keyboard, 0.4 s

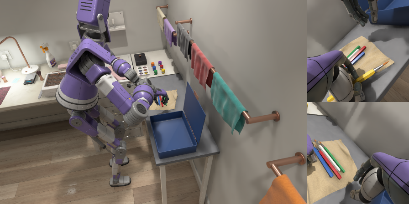R -14 948 1091, 0 100 0, 87 0 49, 22, tips 15 28 125, 21 65 126, 4 66 125, -12 66 122. L -106 1018 1218, 0 100 -1, -99 0 14, 2, tips 18 -34 106, 18 -57 108, 6 -44 64, -10 -42 58. Base. Camera 1757, -4 65 76, 100 6 0

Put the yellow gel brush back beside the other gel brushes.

R> x1 L> d4 r2 s1 q1 x2
